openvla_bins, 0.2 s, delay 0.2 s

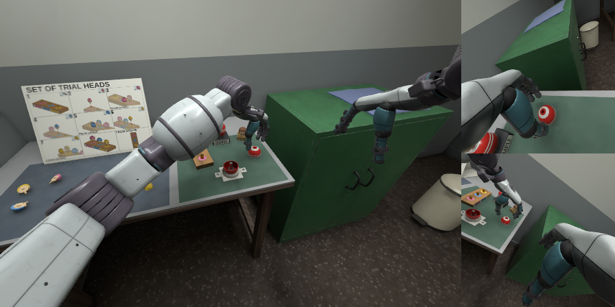R 351 -34 491, 0 79 61, -19 -60 78, 119, tips 21 -14 152, 30 130 154, 6 130 155. L 99 -50 722, 0 79 61, -64 47 -61, 66, tips 21 -15 153, 34 -101 154, 9 -101 154. Base. Camera 473, 0 -79 -61

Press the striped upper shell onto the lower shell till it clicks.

128 128 128 128 128 128 255 128 128 128 128 128 128 128 128 128 129 139 137 128 128 128 141 128 128 128 128 128 128 128 128 128 128 128 128
